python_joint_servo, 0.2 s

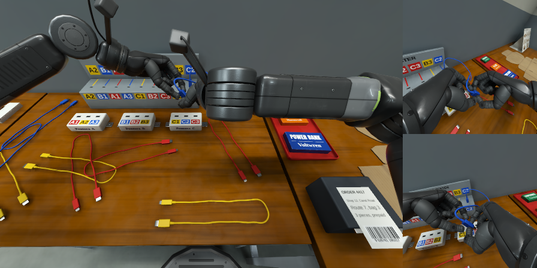R joints 112 25 -84 117 47 -80 136, 543 49 165, 30 64 -71, 91 -42 0, 0, tips 17 35 106, 19 55 107, 7 45 63, -10 43 56, -22 42 51. L joints 109 47 -79 96 115 -54 38, 547 61 192, -33 -63 -70, -90 42 5, 8, tips 15 -31 125, 15 -63 125, 6 -43 74, -10 -40 66, -21 -39 59. Torso joints 136. Base. Head 0 36. Camera 201 1 423, 64 0 -76, 0 -100 0
right.servo_j([1.957, 0.438, -1.471, 2.049, 0.819, -1.403, 2.379])
right.gripper.move(0.000)
right.move_thumb(0.017, 0.035, 0.106)
right.move_index(0.019, 0.055, 0.107)
right.move_middle(0.007, 0.045, 0.063)
right.move_ring(-0.010, 0.043, 0.056)
right.move_little(-0.022, 0.042, 0.051)
left.servo_j([1.904, 0.816, -1.373, 1.668, 2.011, -0.944, 0.658])
left.gripper.move(0.008)
left.move_thumb(0.015, -0.031, 0.125)
left.move_index(0.015, -0.063, 0.125)
left.move_middle(0.006, -0.043, 0.074)
left.move_ring(-0.010, -0.040, 0.066)
left.move_little(-0.021, -0.039, 0.059)
torso.move(0.136)
base.move(0.000, 0.000, 0.000)
head.move(0.000, 0.627)

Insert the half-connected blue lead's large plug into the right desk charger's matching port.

right.servo_j([1.957, 0.438, -1.470, 2.049, 0.820, -1.403, 2.379])
right.move_thumb(0.019, 0.044, 0.102)
right.move_index(0.021, 0.045, 0.101)
right.move_ring(-0.011, 0.042, 0.056)
right.move_little(-0.021, 0.041, 0.051)
left.servo_j([1.907, 0.815, -1.373, 1.675, 2.008, -0.941, 0.667])
left.gripper.move(0.007)
left.move_index(0.015, -0.063, 0.126)
left.move_middle(0.006, -0.044, 0.074)
head.move(-0.003, 0.627)
